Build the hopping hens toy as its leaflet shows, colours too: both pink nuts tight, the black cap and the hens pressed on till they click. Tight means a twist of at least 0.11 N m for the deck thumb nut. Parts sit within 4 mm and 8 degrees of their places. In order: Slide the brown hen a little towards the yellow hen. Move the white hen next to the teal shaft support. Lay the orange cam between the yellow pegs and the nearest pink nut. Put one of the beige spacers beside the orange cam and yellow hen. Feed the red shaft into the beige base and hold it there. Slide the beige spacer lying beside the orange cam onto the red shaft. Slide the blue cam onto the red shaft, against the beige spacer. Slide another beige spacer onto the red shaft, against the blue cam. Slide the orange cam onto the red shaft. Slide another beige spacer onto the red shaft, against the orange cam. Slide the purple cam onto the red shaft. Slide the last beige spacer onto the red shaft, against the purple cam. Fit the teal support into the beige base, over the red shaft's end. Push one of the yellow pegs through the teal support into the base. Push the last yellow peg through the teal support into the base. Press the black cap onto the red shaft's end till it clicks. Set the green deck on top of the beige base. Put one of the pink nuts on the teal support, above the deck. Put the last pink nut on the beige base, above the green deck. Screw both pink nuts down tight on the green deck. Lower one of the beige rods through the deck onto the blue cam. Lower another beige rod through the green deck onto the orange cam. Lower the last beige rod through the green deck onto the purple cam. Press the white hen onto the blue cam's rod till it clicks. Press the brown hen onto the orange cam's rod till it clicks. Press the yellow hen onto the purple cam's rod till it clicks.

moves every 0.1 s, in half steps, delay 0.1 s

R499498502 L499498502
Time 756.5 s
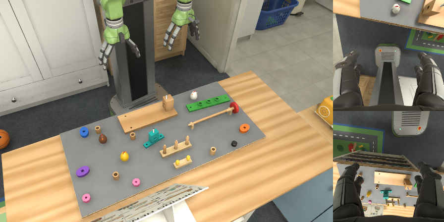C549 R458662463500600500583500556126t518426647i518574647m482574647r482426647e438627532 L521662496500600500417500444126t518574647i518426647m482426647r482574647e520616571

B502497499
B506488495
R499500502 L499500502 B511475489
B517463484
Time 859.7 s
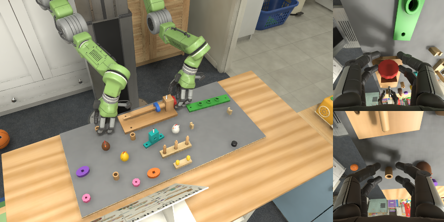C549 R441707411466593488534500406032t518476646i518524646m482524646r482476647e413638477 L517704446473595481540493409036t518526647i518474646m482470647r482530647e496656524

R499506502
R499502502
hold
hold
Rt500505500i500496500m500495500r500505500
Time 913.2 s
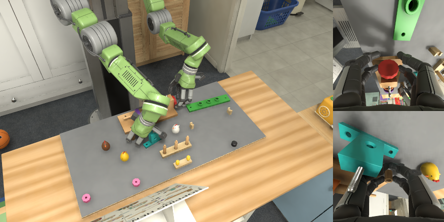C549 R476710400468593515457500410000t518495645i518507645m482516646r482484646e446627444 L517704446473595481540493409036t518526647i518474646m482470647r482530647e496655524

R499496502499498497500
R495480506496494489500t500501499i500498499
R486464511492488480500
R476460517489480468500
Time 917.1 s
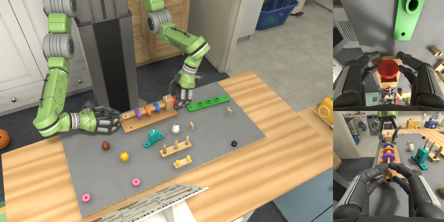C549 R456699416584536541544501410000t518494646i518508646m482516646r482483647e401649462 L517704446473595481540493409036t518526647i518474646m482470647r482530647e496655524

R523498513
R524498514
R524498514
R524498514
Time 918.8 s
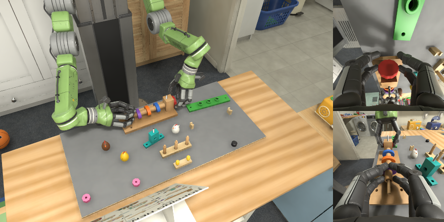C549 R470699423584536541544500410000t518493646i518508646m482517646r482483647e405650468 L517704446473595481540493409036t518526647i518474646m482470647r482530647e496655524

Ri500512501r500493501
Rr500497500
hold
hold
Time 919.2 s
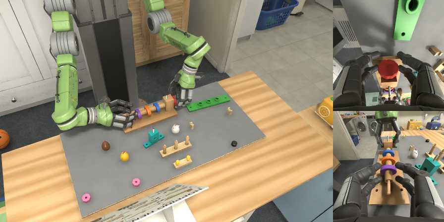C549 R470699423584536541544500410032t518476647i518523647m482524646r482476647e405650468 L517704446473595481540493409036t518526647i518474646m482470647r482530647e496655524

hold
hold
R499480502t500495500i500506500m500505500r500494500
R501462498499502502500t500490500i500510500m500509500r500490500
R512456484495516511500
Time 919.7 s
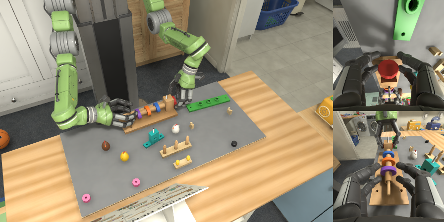C549 R470697423584536541544500410038t518473647i518527647m482527647r482473647e404650469 L517704446473595481540493409036t518526647i518474646m482470647r482530647e496655524

R525464466491532522500
R531474453490542531500
R535482450491546533500
R537488451494548535500
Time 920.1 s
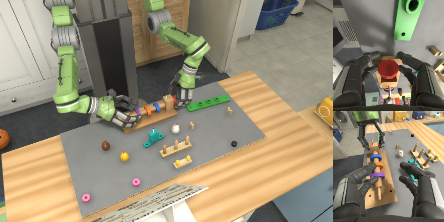C549 R475691414583552520522501403052t518466647i518534647m482533647r482466647e404649475 L517704446473595481540493409036t518526647i518474646m482470647r482530647e496655524

R536490453496548536500
R532490460499548535500
R531490468501550536500
R528490478505550536500
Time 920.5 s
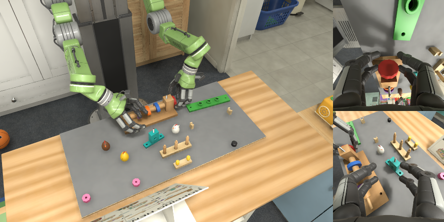C549 R482689404569572493489501401052t518466647i518534647m482534647r482466647e406647479 L517704446473595481540493409036t518526647i518474646m482470647r482530647e496655524

R527490484508548535500
R525490494510548534500
R521492501513548533500
R517494506518548533500
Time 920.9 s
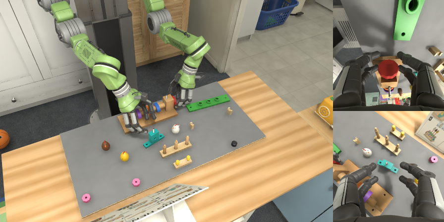C549 R487688401544587479455501411052t518466647i518534647m482534647r482466647e412642476 L517704446473595481540493409036t518526647i518474646m482470647r482530647e496655524

R516498508520548532500
R516506508522546528500
R515520510522542524500
R510532507515528514500
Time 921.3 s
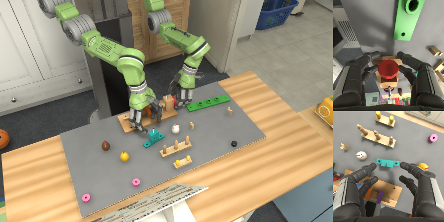C549 R490689402518597482428500430052t518466647i518534647m482534647r482466647e423635469 L517704446473595481540493409036t518526647i518474646m482470647r482530647e496655524

R505536504508516506500
R498526504503506504500
R498510504
R499502502500500500500
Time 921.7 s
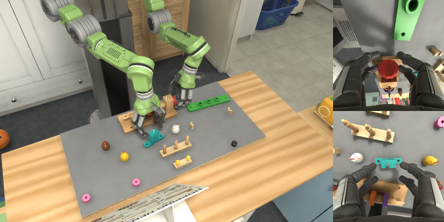C549 R490696403510599486421500438052t518466647i518534647m482534647r482466647e428633465 L517704446473595481540493409036t518526647i518474646m482470647r482530647e496655524

hold
hold
hold
R497498501
hold
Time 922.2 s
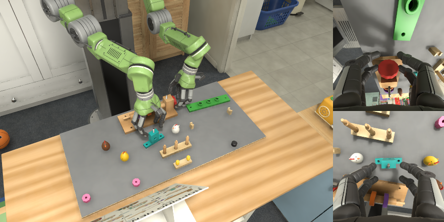C549 R491696403510599486421500438052t518466647i518534647m482534647r482466647e428633465 L517704446473595481540493409036t518526647i518474646m482470647r482530647e496655524

R496498500
hold
R497498501
hold
hold
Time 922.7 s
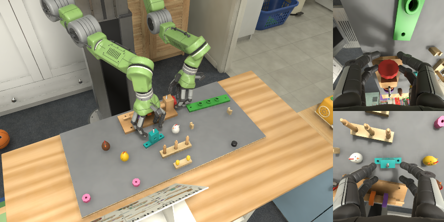C549 R490696403510599486421500438052t518466647i518534647m482534647r482466647e428633465 L517704446473595481540493409036t518526647i518474646m482470647r482530647e496655524

R499514502
R499530502
R499540502
R499538502
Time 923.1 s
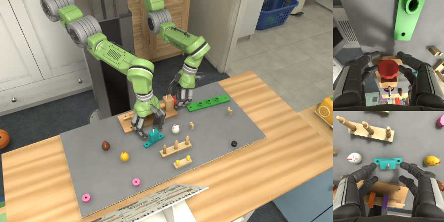C549 R490699403510599486421500438052t518466647i518534647m482534647r482466647e428634465 L517704446473595481540493409036t518526647i518474646m482470647r482530647e496655524

R499532502
R499522502
R496512503
R497504501
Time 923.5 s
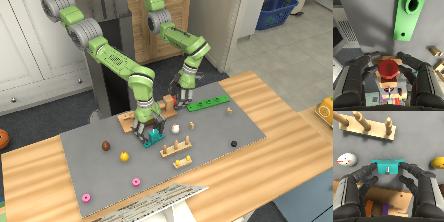C549 R490706403510599486421500438052t518466647i518534647m482534647r482466647e429636465 L517704446473595481540493409036t518526647i518474646m482470647r482530647e496655524

hold
hold
hold
Rt500506500i500494500m500494500r500506500
Rt500511500i500488500m500489500r500511500
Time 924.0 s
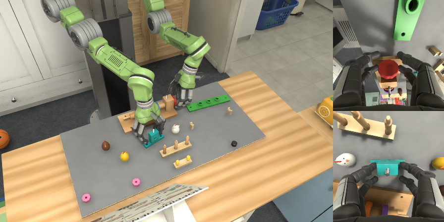C549 R490707403510599486421500438052t518466647i518534647m482534647r482466647e429636465 L517704446473595481540493409036t518526647i518474646m482470647r482530647e496655524

Rt500512500i500488500m500488500r500512500
Rt500504499i500494499m500495499r500505499
Rt500514496i500480493m500481494r500519494
Rt500525489i500464483m500466484r500534484
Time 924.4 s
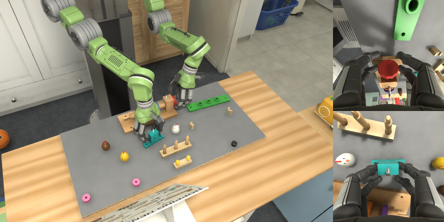C549 R490707403510599486421500438034t518475647i518524647m482523646r482477646e429636465 L517704446473595481540493409036t518526647i518474646m482470647r482530647e496655524

Rt500533483i500455474m500460476r500540476
R499498502t500531484i500457475m500475484r500526484
Rt501530487i500458478m500479489r500521489
Rt501528488i500460480m500482491r500518491
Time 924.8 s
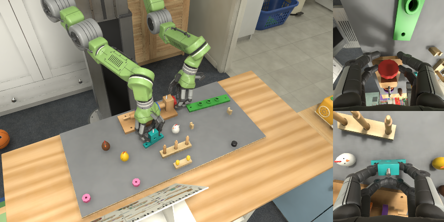C549 R490707403510599486421500438029t518478645i518523646m482505639r482495639e429636465 L517704446473595481540493409036t518526647i518474646m482470647r482530647e496655524

Rt500527489i500461481m500483491r500517491
Rt500525490i500464483m500485492r500515492
Rt500522492i500467486m500488494r500512494
R497484501t500520493i500471488m500492496r500508496e497502501
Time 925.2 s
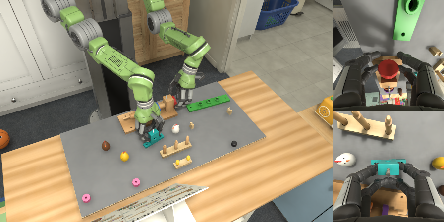C549 R490707403510599486421500438030t518478646i518523646m482505640r482495640e429636465 L517704446473595481540493409036t518526647i518474646m482470647r482530647e496655524

R497456501t500518494i500473490m500493497r500507497e497496501
R489430504501492498500t500517494i500475491m500495498r500505498
R473414509500478500500t500516495i500477492m500496499r500504499
R455424514500462500500t500515495i500478492m500497499r500503499
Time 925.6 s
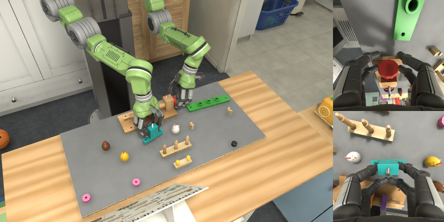C549 R489697403512598487424500435030t518477646i518523646m482506641r482494641e427635466 L517704446473594481540493409036t518526647i518474646m482470647r482530647e496656524

R446446516500448500500i500479493m500498499r500502499
R439470517502442501500t500514496i500481494m500499500r500501500
R437486516502442501500t500513496i500482494m500501500r500499500
R437494516500440500500t500512496
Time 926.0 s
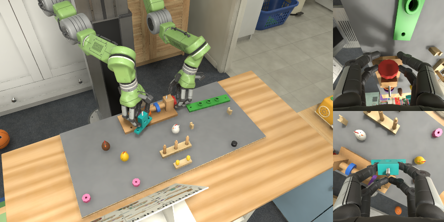C549 R478687406516598491452500412031t518477647i518523647m482507642r482493642e420634470 L517704446473594481540493409036t518526647i518474646m482470647r482530647e496656524

R439500517499440502500i501484495m500502500r500498500
R441500516499440502500t500511497m500502501r500498501
R441500516502440501500t500512496i501483495m500500501r500500501
R443506517502440501500t500513496i501481494m500497499r500503499
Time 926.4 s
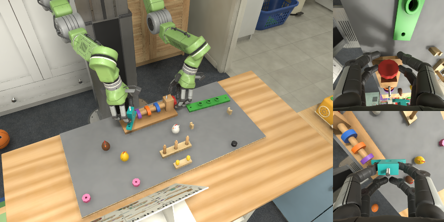C549 R466687410518598498492499400031t518477647i518523647m482509642r482491642e413636475 L517704446473594481540493409036t518526647i518474646m482470647r482530647e496656524

R446514516500442500500i501481494
R450532516500446500500i501482494m500499499r500501499
R455556514502450501500t500511497i501484496m500502501r500498501
R470566512501464503500i501485496m500503501r500497501e493534505 Le500498500
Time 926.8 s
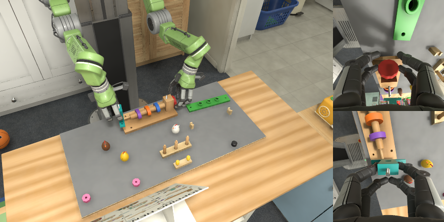C549 R455691413518598505532499405031t518477647i518523647m482507642r482493642e408638478 L517704446473595481540493409036t518526647i518474646m482470647r482530647e496656524

R486556506499482502500t500510497i501485496
R496536505i501486496m500502501r500498501
R500518504t500509497i501487496m500502501r500498501
R499506502t500510497i501486496m500501500r500499500
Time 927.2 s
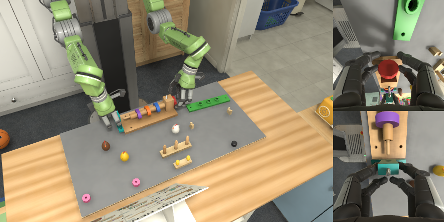C549 R452702414516598508544500410031t518477647i518524647m482510643r482490643e407643478 L517704446473595481540493409036t518526647i518474646m482470647r482530647e496655524

Ri501486496
Ri501486496
Rt500511497i501484495m500499500r500501500
Rt500512496i501483494m500498499r500502499
Ri501482494m500497499r500503499
Ri501483494m500498499r500502499
R501500503i501484495
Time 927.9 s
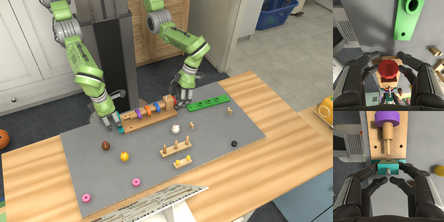C549 R452703414516598507544500410031t518477647i518524647m482509642r482491642e407644479 L517704446473595481540493409036t518526647i518474646m482470647r482530647e496655524

Rt500511496i501484495m500501500r500499500
Ri501485496m500501501r500499501
Ri502485496
Rt500512496i502482494m500499500r500501500
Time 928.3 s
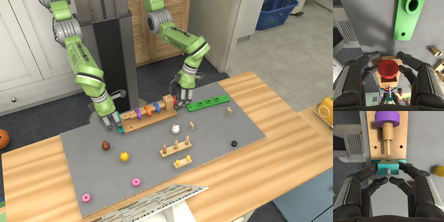C549 R452703414516598507544500410031t518477647i518524647m482509643r482491643e407644479 L517704446473595481540493409036t518526647i518474646m482470647r482530647e496655524

R501498503501498498500i502482494m500498499
R509498504500498500500i502483494m500499499
R514498507500498500500t500511497i502483495r500499500
R517498510t500510497i502484495m500501501
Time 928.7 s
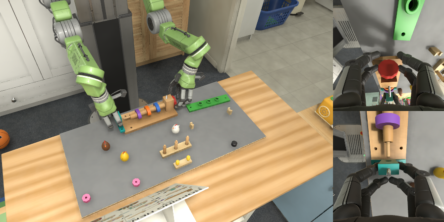C549 R453703415516598508545500410031t518477647i518524647m482508642r482492642e407644478 L517704446473595481540493409036t518526647i518474646m482470647r482530647e496655524

R517498510i502484495m500502501
R515498510i502484495
R517498510i502485495
R519498511500500500500t500511497i502484495
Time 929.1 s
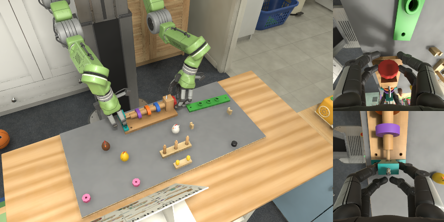C549 R457702417516598508545500411031t518477647i518524647m482509643r482491643e408644478 L517704446473595481540493409036t518526647i518474646m482470647r482530647e496655524

R521500512i502483495m500499500r500501500
R519500511t500512496i502483494m500498499
R514502509i502483495m500499500
Rt500511496i502484495r500499500
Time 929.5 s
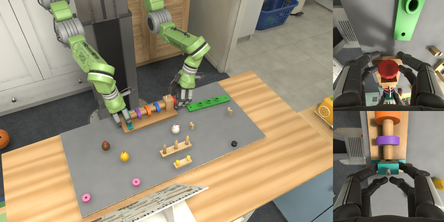C549 R461703419516598508545500411031t518477647i518524647m482508642r482491643e409643478 L517704446473595481540493409036t518526647i518474646m482470647r482530647e496655524

R501500503t500510497i502485496m500502501
Ri502486496r500498501
Ri502486496
Ri502485496
Ri502485496
Rt500507498i502489497 Lt500504500i500496500m500537485r500463485
Rt500503499i501496499 Lt500509500i500491500m500532487r500468487
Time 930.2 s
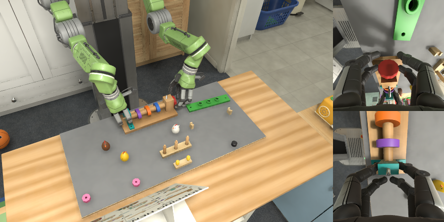C549 R462703419516598508545500411031t518477647i518524647m482510643r482489643e409644478 L517704446473595481540493409036t518526647i518474646m482470647r482530647e496655524

Rt500499500i500501500 Lt500512500i500488500m500527489r500473489
Rt500499500i500501500m500502500r500498500 Lm500526489r500474489
Rt500498500i500502500m500503500r500497500 Lm500524490r500475490
Rt500498500i500502500m500503500r500497500 Lm500523492r500477491
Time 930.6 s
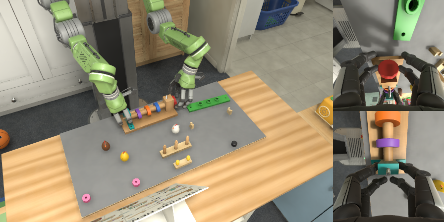C549 R462703419516598508545500411034t518475647i518525647m482510643r482489643e409644478 L517704446473595481540493409058t518537647i518464646m482470646r482531646e496655524

Rt500495500i500505500m500508501r500492501 Lm500521493r500478492
Rt500490499i500510499m500518502r500483502 Lm500520494r500479493
Rt500493500i500507500m500518503r500482503 Lm500518494r500481494
Rm500514502r500486502 Lm500517495r500482495
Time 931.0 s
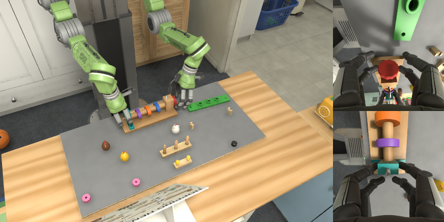C549 R462703419516598508545500411045t518469647i518530647m482519644r482481644e409643478 L517704446473595481540493409061t518539647i518462646m482469645r482531645e496655524

Ri500501500m500508501 Lm500516496r500484496
Lm500515496r500485496
Rr500498500 Lm500513497r500487497
Lm500512498r500488498
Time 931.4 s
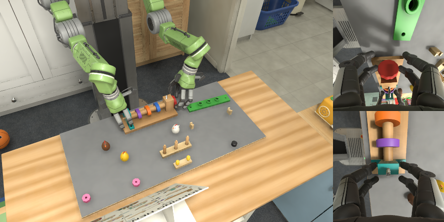C549 R462703419516598508545500411053t518466647i518534647m482533646r482467646e409643478 L517704446473595481540493409061t518539647i518462646m482469645r482531645e496655524

Lm500510498r500490498
Lm500509499r500491499
Lm500508499r500492499
Lm500506499r500494499
Lm500505499r500495499
Lm500504500r500496500
Lm500503500r500498500
Lm500501500r500499500
Lm500501500r500500499
Lm500499500r500501500
Lm500498500r500502500
Lm500497500r500503501
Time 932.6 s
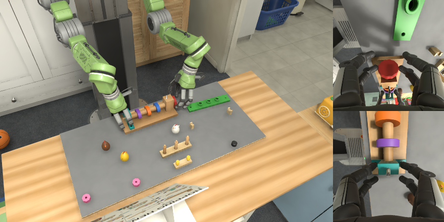C549 R462703419516598508545500411053t518466647i518534647m482534646r482466646e409643478 L517704446473595481540493409061t518539647i518462646m482467646r482533646e496655524

Lm500496500r500505500
Lm500496500
Lr500503500
Lm500498500
